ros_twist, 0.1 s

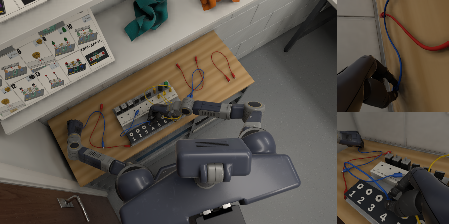R 413 91 74, -33 57 -75, 87 49 0, 0, tips 17 37 125, 19 53 126, 7 45 64, -10 42 56, -22 42 51. L 525 508 15, 47 56 -69, -77 64 0, 0, tips 8 -36 124, 18 -57 126, 7 -45 63, -10 -43 56, -22 -42 51. Base. Camera -8 133 1444, 31 -10 -95, -30 -96 1

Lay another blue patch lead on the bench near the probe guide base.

right_twist: {linear: {x: 0.000, y: 0.000, z: 0.000}, angular: {x: 0.00, y: 0.00, z: 0.00}}
right_gripper: {position: 0.000}
right_thumb: {thumb_x: 0.000, thumb_y: 0.000, thumb_z: 0.000}
right_index: {index_x: 0.000, index_y: 0.000, index_z: 0.000}
right_middle: {middle_x: 0.000, middle_y: 0.000, middle_z: 0.000}
right_ring: {ring_x: 0.000, ring_y: 0.000, ring_z: 0.000}
right_little: {little_x: 0.000, little_y: 0.000, little_z: 0.000}
left_twist: {linear: {x: 0.000, y: 0.000, z: 0.000}, angular: {x: 0.00, y: 0.00, z: 0.00}}
left_gripper: {position: 0.000}
left_thumb: {thumb_x: 0.000, thumb_y: 0.000, thumb_z: 0.000}
left_index: {index_x: 0.000, index_y: 0.000, index_z: 0.000}
left_middle: {middle_x: 0.000, middle_y: 0.000, middle_z: 0.000}
left_ring: {ring_x: 0.000, ring_y: 0.000, ring_z: 0.000}
left_little: {little_x: 0.000, little_y: 0.000, little_z: 0.000}
cmd_vel: {linear: {x: 0.000, y: 0.000}, angular: {z: 0.00}}
